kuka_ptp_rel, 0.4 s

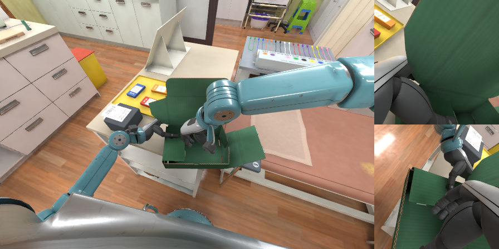R joints 105 13 -108 111 80 -56 31, 368 24 128, -9 -30 -95, 32 89 -32, 70, tips 15 -7 125, 21 77 126, 4 79 125. L joints -1 21 -5 108 75 -41 32, 454 124 71, 10 -97 -23, -97 -14 19, 55, tips 15 -12 124, 21 -82 126, 4 -82 125. Torso joints 287. Base. Head 12 54. Camera 148 15 552, 57 12 -81, 21 -98 0

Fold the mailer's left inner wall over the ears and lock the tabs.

R: PTP_REL {A1 -2.32, A2 -11.68, A3 1.34, A4 -9.40, A5 -3.45, A6 1.07, A7 -6.18}
R: GRIP(56.8)
R: SET_thumb({thumb_x 0.2, thumb_y 7.3, thumb_z -1.2})
R: SET_index({index_x 0.0, index_y -1.3, index_z 0.1})
R: SET_middle({middle_x 0.0, middle_y -3.3, middle_z -0.5})
L: GRIP(56.6)
L: SET_thumb({thumb_x 0.3, thumb_y 1.0, thumb_z 0.4})
